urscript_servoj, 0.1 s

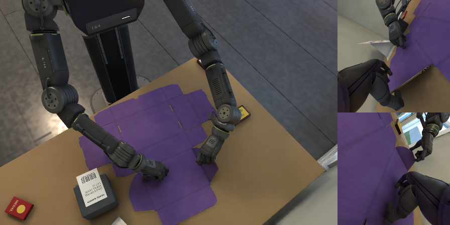R joints 47 16 -53 57 63 -42 -62, 647 -69 2, 40 -9 -91, 27 96 2, 25, tips 12 13 90, 13 65 92, 5 36 63, -9 34 56, -18 32 50. L joints 51 19 -42 45 89 -48 -87, 681 126 46, 40 -12 -91, -26 94 -24, 26, tips 13 -13 91, 13 -66 92, 5 -37 63, -8 -34 56, -18 -33 50. Torso joints 735. Base. Camera 903 -150 1038, -42 21 -88, 43 90 1
servoj([0.8173, 0.2810, -0.9223, 0.9909, 1.0920, -0.7283, -1.0813]) # right
rq_move(175) # right
set_thumb([0.012, 0.013, 0.090]) # right
set_index([0.013, 0.065, 0.092]) # right
set_middle([0.005, 0.036, 0.063]) # right
set_ring([-0.009, 0.034, 0.056]) # right
set_little([-0.018, 0.032, 0.050]) # right
servoj([0.8831, 0.3238, -0.7379, 0.7896, 1.5512, -0.8325, -1.5210]) # left
rq_move(173) # left
set_thumb([0.013, -0.013, 0.091]) # left
set_index([0.013, -0.066, 0.092]) # left
set_middle([0.005, -0.037, 0.063]) # left
set_ring([-0.008, -0.034, 0.056]) # left
set_little([-0.018, -0.033, 0.050]) # left
set_torso([0.735])
set_base([0.000, 0.000, 0.0000])

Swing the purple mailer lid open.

servoj([0.8125, 0.2688, -0.9223, 0.9569, 1.1050, -0.7138, -1.1085]) # right
rq_move(174) # right
set_thumb([0.017, 0.013, 0.092]) # right
set_index([0.013, 0.066, 0.092]) # right
set_ring([-0.009, 0.034, 0.055]) # right
set_little([-0.017, 0.032, 0.050]) # right
servoj([0.8939, 0.3195, -0.7497, 0.8206, 1.5307, -0.8340, -1.4620]) # left
rq_move(176) # left
set_thumb([0.013, -0.014, 0.090]) # left
set_middle([0.005, -0.036, 0.062]) # left
set_ring([-0.009, -0.034, 0.056]) # left
set_base([0.000, 0.000, -0.0004])
